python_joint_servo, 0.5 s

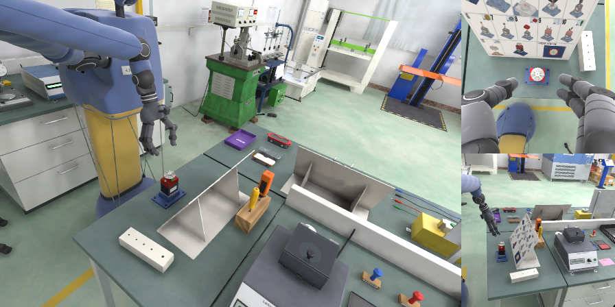R joints 129 48 -120 142 -70 -7 -91, 601 -234 264, 39 0 -92, 1 -100 0, 76, tips 0 -50 177, 15 48 178, -15 48 178. Torso joints 705. Base. Camera 1222 -787 826, -40 72 -57, 81 57 15
arm.servo_j([2.253, 0.835, -2.102, 2.474, -1.224, -0.129, -1.586])
arm.gripper.move(0.076)
arm.move_thumb(0.000, -0.050, 0.177)
arm.move_index(0.015, 0.048, 0.178)
arm.move_middle(-0.015, 0.048, 0.178)
torso.move(0.705)
base.move(0.000, 0.000, 0.000)

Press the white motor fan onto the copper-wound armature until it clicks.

arm.servo_j([2.257, 0.836, -2.103, 2.482, -1.225, -0.141, -1.579])
arm.move_index(0.015, 0.049, 0.179)
arm.move_middle(-0.015, 0.048, 0.179)
base.move(0.000, 0.000, -0.001)
